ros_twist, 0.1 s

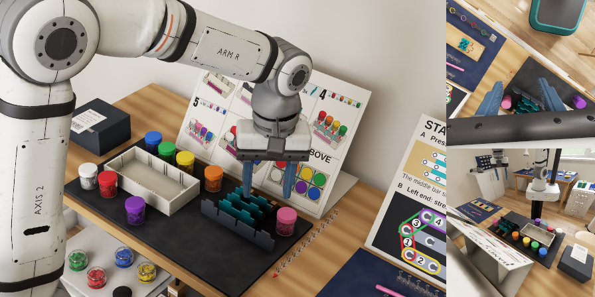R 373 -266 292, -1 0 -100, -26 96 0, 54. Camera -441 -355 954, 80 16 -58, 23 -97 5

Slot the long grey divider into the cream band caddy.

twist: {linear: {x: 0.138, y: 0.053, z: -0.086}, angular: {x: 0.07, y: -0.02, z: 0.63}}
gripper: {position: 0.022}
